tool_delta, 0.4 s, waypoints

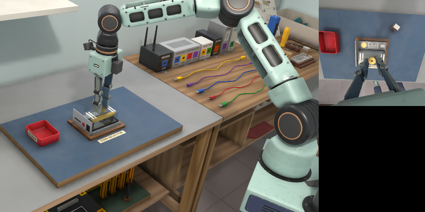R -84 646 1068, 0 100 1, 45 -1 89, 25. Camera 757, 8 50 86, 99 -15 0

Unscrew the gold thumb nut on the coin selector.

R501500502500500468475
